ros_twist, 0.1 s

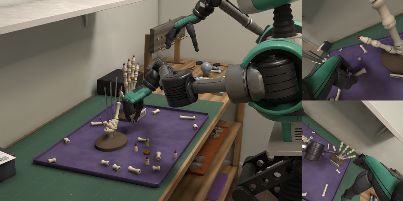R 461 -300 299, 0 0 -100, 100 0 0, 96, tips 15 -12 123, 21 106 124, 4 106 125, -13 107 122, -28 104 102. L 584 -91 54, 1 1 -100, -81 -59 -2, 0, tips 15 -35 124, 16 -56 125, 6 -44 64, -10 -41 57, -21 -41 52. Base. Camera -6 1385 644, 31 -90 -31, -94 -34 3

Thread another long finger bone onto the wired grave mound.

right_twist: {linear: {x: 0.000, y: 0.000, z: 0.000}, angular: {x: 0.00, y: 0.00, z: 0.00}}
right_gripper: {position: 0.096}
right_thumb: {thumb_x: 0.000, thumb_y: 0.000, thumb_z: 0.000}
right_index: {index_x: 0.000, index_y: 0.000, index_z: 0.000}
right_middle: {middle_x: 0.000, middle_y: 0.000, middle_z: 0.000}
right_ring: {ring_x: 0.000, ring_y: 0.000, ring_z: 0.000}
right_little: {little_x: 0.000, little_y: 0.000, little_z: 0.000}
left_twist: {linear: {x: -0.002, y: -0.005, z: 0.106}, angular: {x: 0.32, y: -0.17, z: -0.61}}
left_gripper: {position: 0.000}
left_thumb: {thumb_x: 0.000, thumb_y: 0.000, thumb_z: 0.000}
left_index: {index_x: 0.000, index_y: 0.000, index_z: 0.000}
left_middle: {middle_x: 0.001, middle_y: -0.006, middle_z: -0.009}
left_ring: {ring_x: -0.005, ring_y: -0.009, ring_z: -0.002}
left_little: {little_x: 0.000, little_y: 0.000, little_z: 0.000}
cmd_vel: {linear: {x: 0.000, y: 0.000}, angular: {z: 0.00}}
